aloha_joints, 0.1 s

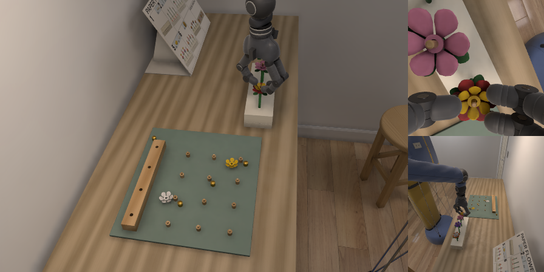R joints 88 48 -112 112 -70 -7 -10, 638 -284 138, -7 0 -100, -95 31 6, 23, tips 0 -26 158, 15 19 160, -15 20 160. Torso joints 901. Base. Camera 427 575 817, 31 -63 -71, -92 -38 -6
[1.541, 0.836, -1.961, 1.949, -1.225, -0.114, -0.169, 0.15, 0.000, -0.026, 0.158, 0.015, 0.019, 0.160, -0.015, 0.020, 0.160, 0.901, 0.000, 0.000, 0.000]

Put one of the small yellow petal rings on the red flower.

[1.541, 0.836, -1.962, 1.949, -1.224, -0.115, -0.169, 0.14, 0.000, -0.024, 0.158, 0.015, 0.018, 0.160, -0.015, 0.019, 0.159, 0.901, 0.000, 0.000, 0.000]
